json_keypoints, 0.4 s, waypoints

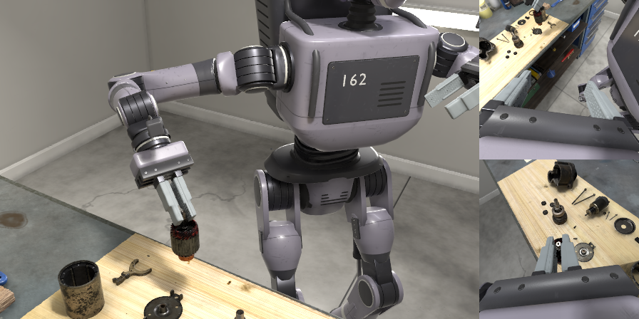R 404 -473 179, 73 25 -63, 32 -95 -1, 14. L 347 38 309, -8 -79 -61, -95 25 -20, 94. Camera 1074 -551 662, -84 22 -49, 25 97 1
{"right": {"points": [316.4, -503.6, 255.2, 398.8, -457.5, 179.2, 409.3, -489.3, 178.8]}, "left": {"points": [356.9, 133.3, 381.8, 293.2, 52.7, 297.6, 401.0, 23.9, 320.7]}}

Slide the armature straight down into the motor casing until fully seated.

{"right": {"points": [299.2, -633.6, 265.5, 393.8, -624.6, 191.4, 392.2, -644.5, 189.7]}, "left": {"points": [356.5, 133.4, 381.5, 292.8, 52.8, 297.2, 400.6, 24.0, 320.4]}}
